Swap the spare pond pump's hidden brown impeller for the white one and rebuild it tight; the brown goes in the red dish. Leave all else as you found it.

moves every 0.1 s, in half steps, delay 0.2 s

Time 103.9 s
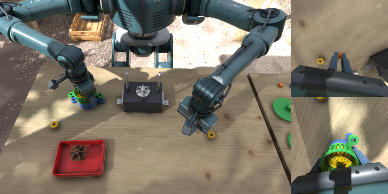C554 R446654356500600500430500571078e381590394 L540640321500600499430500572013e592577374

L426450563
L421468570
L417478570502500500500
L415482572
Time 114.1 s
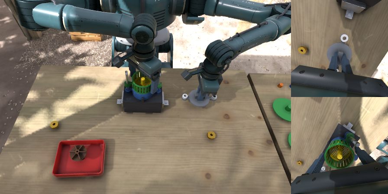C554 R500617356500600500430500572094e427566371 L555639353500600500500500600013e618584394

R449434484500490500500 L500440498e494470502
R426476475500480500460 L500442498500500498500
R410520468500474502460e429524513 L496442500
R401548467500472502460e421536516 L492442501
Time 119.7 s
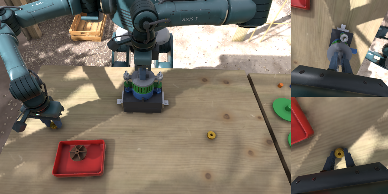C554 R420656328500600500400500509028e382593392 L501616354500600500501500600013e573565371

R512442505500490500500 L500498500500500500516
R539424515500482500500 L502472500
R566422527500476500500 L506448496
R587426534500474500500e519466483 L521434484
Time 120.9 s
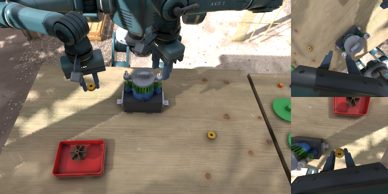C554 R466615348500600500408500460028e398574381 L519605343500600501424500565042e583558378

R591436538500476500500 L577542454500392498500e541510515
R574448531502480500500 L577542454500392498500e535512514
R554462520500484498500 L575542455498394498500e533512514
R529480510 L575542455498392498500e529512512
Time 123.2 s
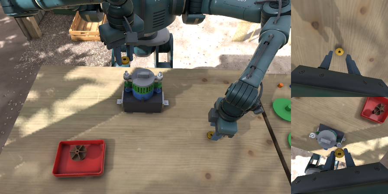C554 R486603356500600500417500444028e416565375 L563646318500600500484500401042e601574380

R502536498
R502530500
R500524500
R500514500
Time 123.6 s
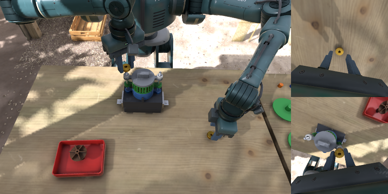C554 R487611356500600500417500444028e415569374 L563646318500600500484500401042e601574380

hold
hold
R502502500500550500500 L500500500
R502502500500598498500e499478510
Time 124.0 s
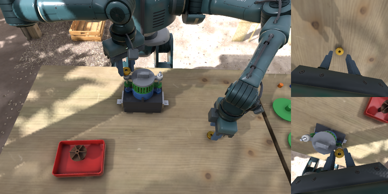C554 R487613356500600500417500444028e415570373 L563646318500600500484500401042e601574380

R502502500500618498500
R500502500500622498500
R502502500500622498500e499472514
R502502500500622498500
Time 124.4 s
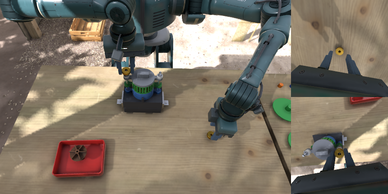C554 R487613356500600500402500520028e415565375 L563646318500600500484500401042e601574380

R502502500500620498500
R502502500500622498500e501470516
R502502500500622498500
R500502500498622498500
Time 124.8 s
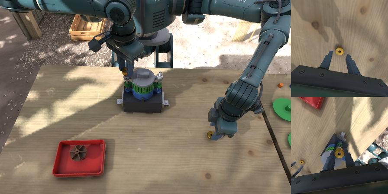C554 R487613356500600501444499583028e415559378 L563646318500600500484500401042e601574380

R500502500498620498500e505468520
R500502500500620500500
R502502500500620500500
R502502500500620500500e514466521
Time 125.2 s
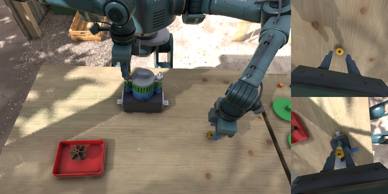C554 R487613356500600500541499591028e416552382 L563646318500600500484500401042e601574380

R502502500500620500500
R502502500500620500500
R502502500500622498500e518464527
R502502500500620498500
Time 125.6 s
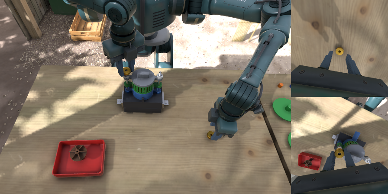C554 R487613356500600501593500536028e419545387 L563646318500600500484500401042e601574380

R502502500500620500500
R502502502500622500500
R502502502498622500500e532462534
R502502500500620500500e526474526
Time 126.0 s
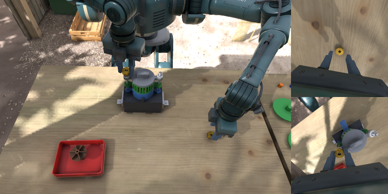C554 R487613356500600501587500450028e424538393 L563646318500600500484500401042e601574380

R502502500500620498500
R502502500500612498500
R502502500500574500500
R502502500498520500510
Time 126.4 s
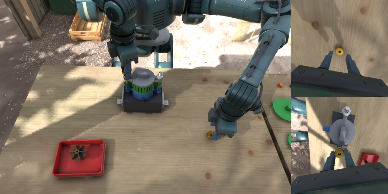C554 R487613356500600501506501400028e430532399 L563646318500600500484500401042e601574380

R502502502500454500508e470524472
R502502502500404500500
R498500498500384500500
R500498498498380500500
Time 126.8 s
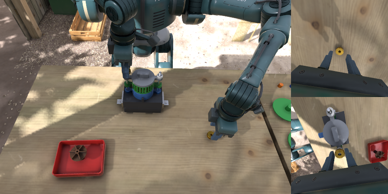C554 R487613356500600501518501402036e427536395 L563646318500600500484500401042e601574380

R500498498500378500500
R500500500500380502500
R500500500500380500500
R500500500500380500500
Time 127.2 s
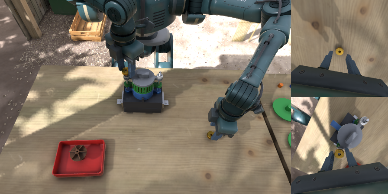C554 R487613356500600500588500453036e420544388 L563646318500600500484500401042e601574380

R500502500500378500500
R500500500500380500500e489530481
R500500500500378500500
R500500500500378502500
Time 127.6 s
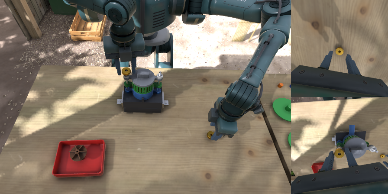C554 R487613356500600500592499539036e417551383 L563646318500600500484500401042e601574380

R500502500500380502500
R500500500500380500500e495526486
R500500500500380500500
R500500500500380500500e497516492
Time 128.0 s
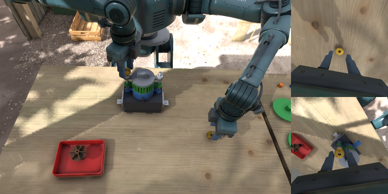C554 R487613356500600500528500596036e415558379 L563646318500600501484500401042e601574380

R500500500500380500500
R500498500500378500500
R500500500500380502500e499526486
R500500500500380502500
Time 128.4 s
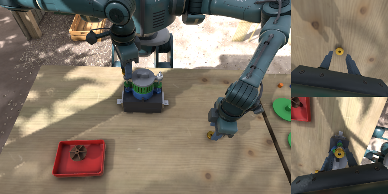C554 R487613356500600500442500581036e414563376 L563646318500600500484500401042e601574380

R500500500500380502500e501520490
R500502500500378500500
R500500500500378500500
R500500500500388502482
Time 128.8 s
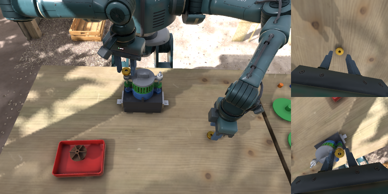C554 R487613356500600500400500506036e414568374 L563646318500600500484500401042e601574380

R500500500500430502500
R500502500500474500500
hold
R500500500500500500500
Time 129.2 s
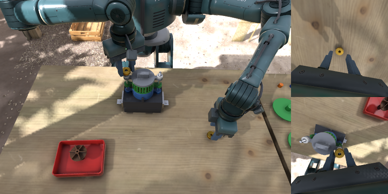C554 R487613356500600500417500444028e415572372 L563646318500600501484500401042e601574380

hold
hold
R500500500500550500500e498484506
R500500500500600500500
R500500500500618498500
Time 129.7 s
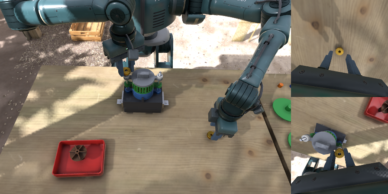C554 R487613356500600500410500456027e415571373 L563646318500600501484501401042e601574380

R502500500500618498500e499474512
R502500500500622498500
R502500500500620498500
R502500500500622498500e499472514
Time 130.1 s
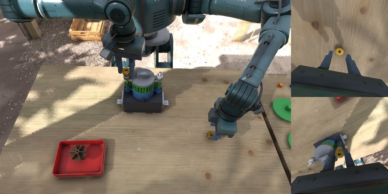C554 R487613356500600500414499551027e415565375 L563646318500600501484501401042e601574380

R502500500498622498500
R502500500498622498500
R502500500498620498500e503470516
R502500500498620498500
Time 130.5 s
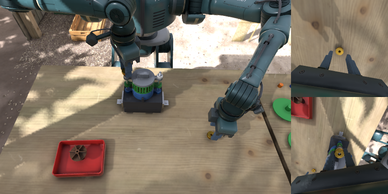C554 R487613356500600501487499599027e415560378 L563646318500600500484500401042e601574380

R502500500498622498500
R502500500498620498500e507468520
R502500500500620500500
R502500500500620500500
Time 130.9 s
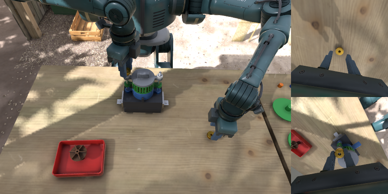C554 R487613356500600500569500573027e416553382 L563646318500600501484501401042e601574380

R502500500500620500500e514464525
R502500500500620500500
R502500500498620500500
R502500500498620498500
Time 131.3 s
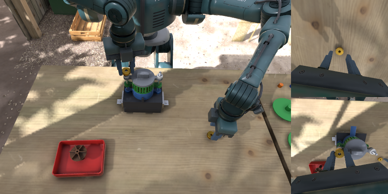C554 R487613356500600501600500503027e419546386 L563646318500600501484501401042e601574380

R502500500500620498500e524462530
R502500500500620498500
R502500500500622500500
R502500500500620500500
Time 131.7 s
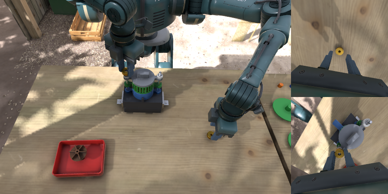C554 R487613356500600500565500424027e424538393 L563646318500600500484500401042e601574380

R502500500498614498500
R502500500498572500500
R502500500500520500510
R502500500500456500509
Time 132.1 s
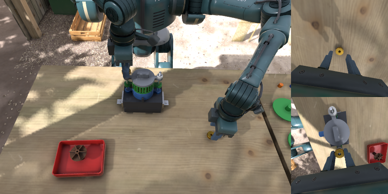C554 R487613356500600500495500400027e430532398 L563646318500600500484500401042e601574380

R502500500500404500500
R498500500500382500500
R498500500500378500500
R500500500500380500500e474530474
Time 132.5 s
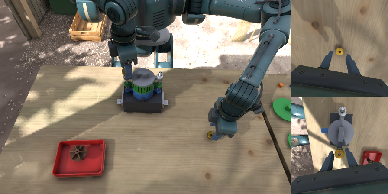C554 R487613356500600501549500413036e425537393 L563646318500600501484500401042e601574380

R500500500498380500500
R500500500498380500500
R498502500500378502500
R500500500500378502500
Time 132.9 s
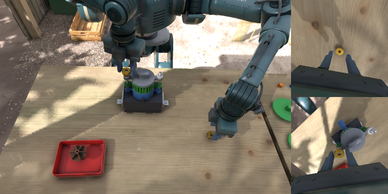C554 R487613356500600500599499483036e420544388 L563646318500600500484500401042e601574380

R500500500500380500500e486532479
R500500500500380500500
R500500500500380502500
R500500500500380502500e493530482
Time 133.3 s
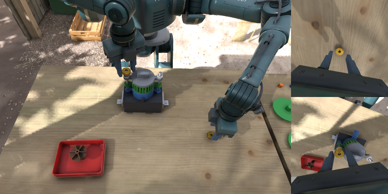C554 R487613356500600500574500567036e416552382 L563646318500600500484500401042e601574380

R500502500500378500500
R500500500500380500500
R500500500500378502500e497526484
R500500500500378502500
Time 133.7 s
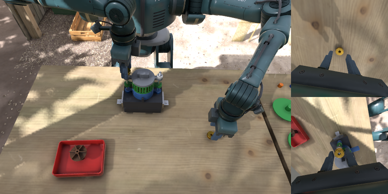C554 R487613356500600500495500600036e415559379 L563646318500600500484500401042e601574380

R500502500500380500500
R500502500500380500500e499526488
R500500500500380502500
R500500500500380502500
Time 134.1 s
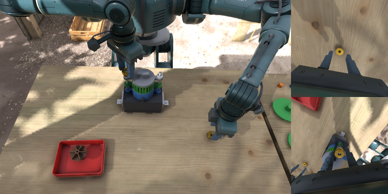C554 R487613356501600500418501558036e414565376 L563646318500600501484501401042e601574380

R500500500500378502500
R500500500500378502500e501520492
R500500500500386502482
R500500500500428500500
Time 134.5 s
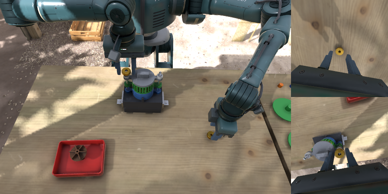C554 R487613356500600500404500473036e414570373 L563646318500600500484500401042e601574380

hold
hold
hold
hold
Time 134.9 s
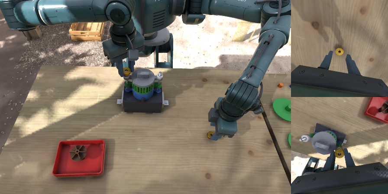C554 R487613356500600500417500444028e414572373 L563646318500600500484500401042e601574380

R500500500502550500500
R500500500502598500500e501478508
R500500500500618500500
R500500500500622498500
R500500500500622498500e499474512
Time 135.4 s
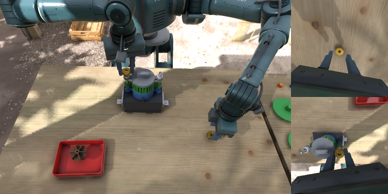C554 R487613356500600500400500498028e415568374 L563646318500600500484500401042e601574380

R502500500500622498500
R502500500498620498500
R502500500498620498500e501472514
R502500500500622498500
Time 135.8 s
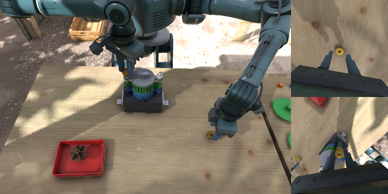C554 R487613356500600500436500577028e415563376 L563646318500600500484500401042e601574380

R502500500500620498500
R502500500500622498500e505468518
R502500500498620500500
R502500500498622500500
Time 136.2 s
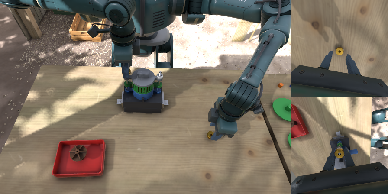C554 R487613356500600501520499598027e415557380 L563646318500600501484501401042e601574380

R502500500500622500500e509468519
R502500500500620498500
R502500500498620498500
R502500500500622500500e516464523
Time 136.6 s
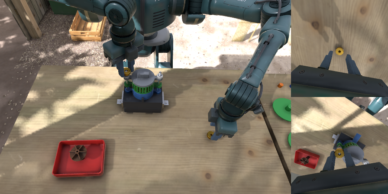C554 R487613356500600501589500546027e417550384 L563646318500600500484500401042e601574380

R502500500500622500500
R502500500500620500500
R502500500500620500500e524464528
R502500500500620498500
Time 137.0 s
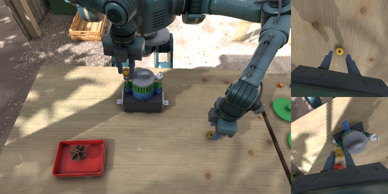C554 R487613356500600500591500459027e421543388 L563646318500600500484500401042e601574380

R502500500498620498500
R502500500498620500500
R502500500500612500500
R502500500500572498500
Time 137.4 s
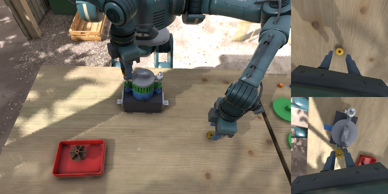C554 R487614356500600500515500401027e427535395 L563646318500600501484501401042e601574380

R502500500500520500510
R502500500500456500509
R500500500500404500500e472522478
R498500500500382500500 L500500500
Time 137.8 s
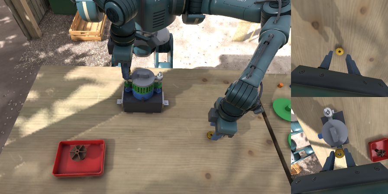C554 R487613356500600500508500400036e428534396 L563646318500600500484500401042e601574380

R498500500500378500500
R500500500500380500500
R500500500500380500500
R500500500500380500500
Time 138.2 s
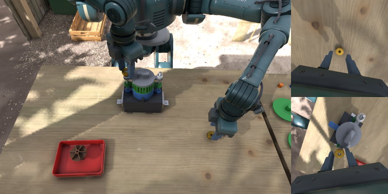C554 R487613356500600500582500443036e422541390 L563646318500600500484500401042e601574380

R500502500500380500500e484532477
R500502500500380500500
R500500500500380502500
R500500500500380502500
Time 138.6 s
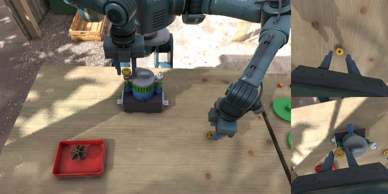C554 R487614356500600501596499528036e418549384 L563646318500600500484500401042e601574380

R500500500500378500500e491530483
R500500500500378500500
R500500500500380500500
R500502500500380500500e493528484
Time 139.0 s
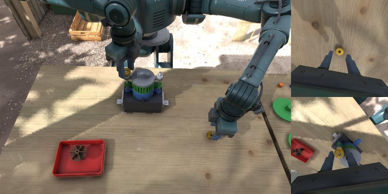C554 R487613356500600500527500596036e416556380 L563646318500600500484500401042e601574380

R500502500500380500500
R500500500500378500500
R500500500500380502500
R500500500500380502500e499522490
